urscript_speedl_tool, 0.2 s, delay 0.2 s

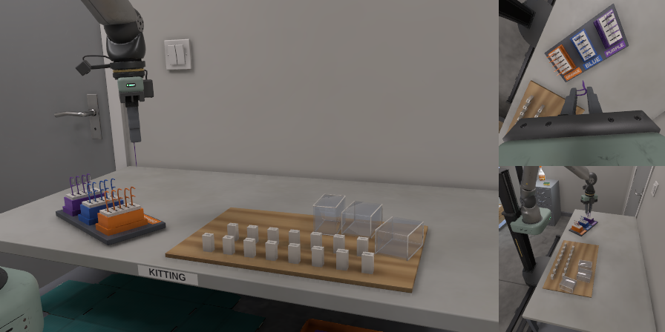R -246 171 1037, 1 100 -2, -26 2 96, 19. Base. Camera 359, -1 23 97, 100 5 0

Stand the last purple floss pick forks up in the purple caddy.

speedl(in_tool([0.105, 0.210, 0.026, 0.01, -0.02, -0.73]), a=5)
rq_move(216)
set_base([0.000, 0.000, 0.00])
